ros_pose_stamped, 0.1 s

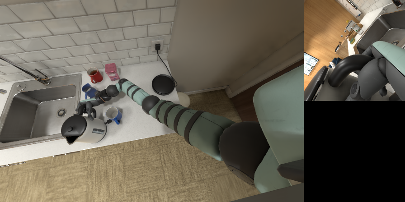R 571 -256 139, 48 87 -5, 87 -49 -12, 55, tips 15 -38 106, 20 32 77, 5 33 69, -10 30 65, -24 22 70. Base. Camera 189 -55 703, -7 -36 -93, -98 18 0
pose: {position: {x: 0.5712, y: -0.2556, z: 0.1387}, orientation: {x: -0.646, y: -0.331, z: -0.570, w: 0.384}}
gripper: {position: 0.0553}
thumb: {thumb_x: 0.0154, thumb_y: -0.0380, thumb_z: 0.1064}
index: {index_x: 0.0203, index_y: 0.0317, index_z: 0.0767}
middle: {middle_x: 0.0050, middle_y: 0.0329, middle_z: 0.0685}
ring: {ring_x: -0.0104, ring_y: 0.0304, ring_z: 0.0653}
little: {little_x: -0.0236, little_y: 0.0223, little_z: 0.0701}
base: {forward: 0.0000, left: 0.0000, turn_left: 0.000}

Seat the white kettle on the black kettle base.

pose: {position: {x: 0.5739, y: -0.2581, z: 0.1461}, orientation: {x: -0.644, y: -0.319, z: -0.575, w: 0.391}}
gripper: {position: 0.0579}
thumb: {thumb_x: 0.0155, thumb_y: -0.0370, thumb_z: 0.1074}
index: {index_x: 0.0203, index_y: 0.0337, index_z: 0.0727}
middle: {middle_x: 0.0050, middle_y: 0.0389, middle_z: 0.0695}
ring: {ring_x: -0.0103, ring_y: 0.0325, ring_z: 0.0633}
little: {little_x: -0.0236, little_y: 0.0220, little_z: 0.0709}
